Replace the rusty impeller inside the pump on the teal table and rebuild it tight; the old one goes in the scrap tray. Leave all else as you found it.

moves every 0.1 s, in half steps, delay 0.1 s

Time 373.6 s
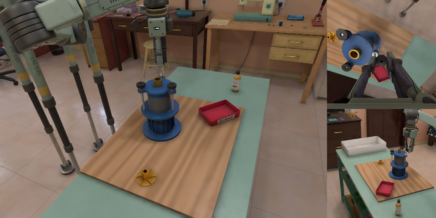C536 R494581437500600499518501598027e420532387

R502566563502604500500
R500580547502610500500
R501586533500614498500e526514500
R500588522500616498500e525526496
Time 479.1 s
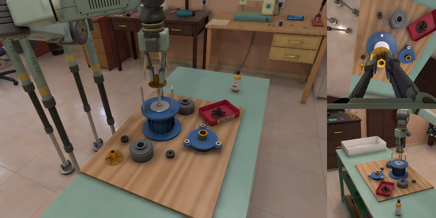C536 R491588414500600500599500484019e405531386

R500500500
hold
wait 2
R500506500
R502516500
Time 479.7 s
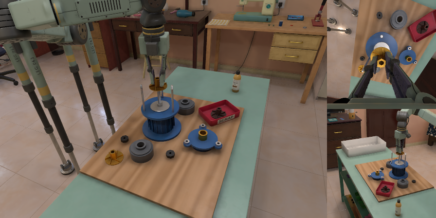C536 R491588414500600500599500484019e405531386

R502524500
R500526500
R498534500
R500546500
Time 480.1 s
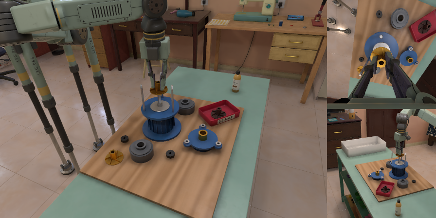C536 R491593413500600500599500484019e405533385

R500550500
R500548500
R500538500
R500528500
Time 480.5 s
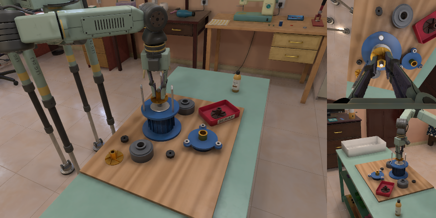C536 R491602413500600500599500484019e406537384

R500522500
R500518500
R500518500
hold
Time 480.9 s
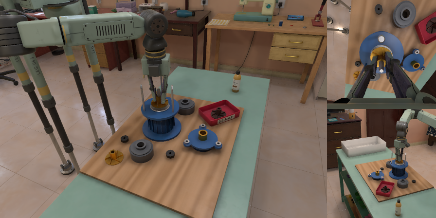C536 R491605413500600500599500484019e406538383

hold
R500508500
R500502500500500500512
hold
R500500500
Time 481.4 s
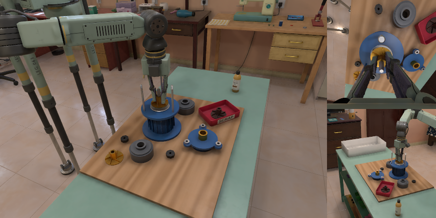C536 R491605413500600500599500484022e406538383

hold
R500496500
R500486500
R500472500
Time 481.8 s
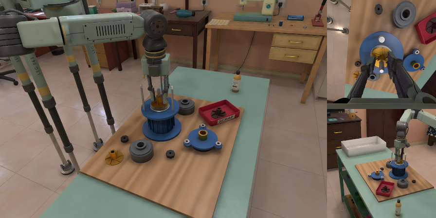C536 R491605414500600500599500484031e406538383

R500448500
R500424498
R499402496500510500500
R495398491500522500517
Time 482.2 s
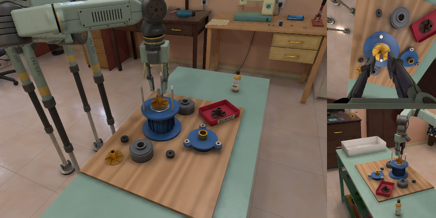C536 R491592413501600500599499484031e405534385

R485414471500530502500
R472446447500532502500
R459474418502540500500
R450496400502548500500
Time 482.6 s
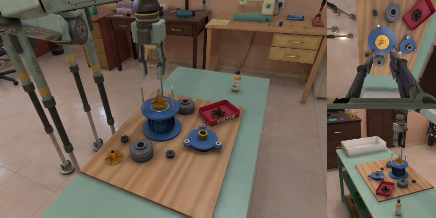C536 R486576403500600500591500459048e397525388

R450518400500550500500
R456536414498548500500
R465566431498548502500
R476590451500546502500
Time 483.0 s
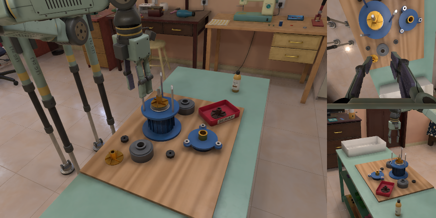C536 R476584385500600500570500429048e386528389

R486610471500546500500
R492620487498546500500
R496620497498542500500
R500612500498534500500
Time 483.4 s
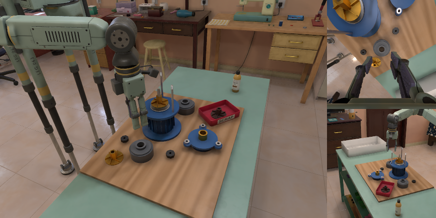C536 R474608380500600500544500410048e385537386

R502588500500518500500
R500558500500506498500
R500528500
hold
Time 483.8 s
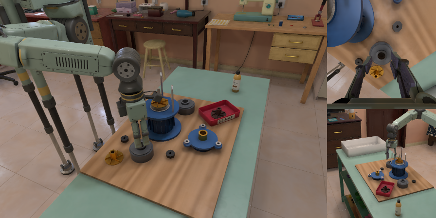C536 R474622381500600500536500407048e385543384

hold
hold
hold
R500514500
R502528500
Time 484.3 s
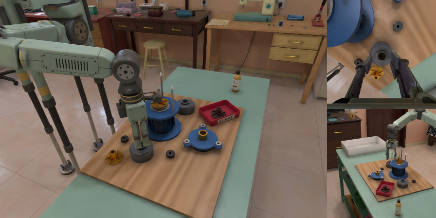C536 R474623381501600500536500407048e385543384

R502532500
R500524500500500502460
R500512500500500500460
R500502500500500500460
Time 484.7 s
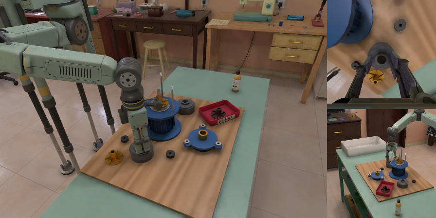C536 R475628381500600500536500407041e387546384

R500500500500500500460
hold
hold
hold
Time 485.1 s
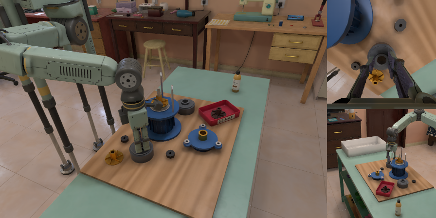C536 R475628381500600500536500407034e387546384

hold
R500496500
R500480500
R500456500
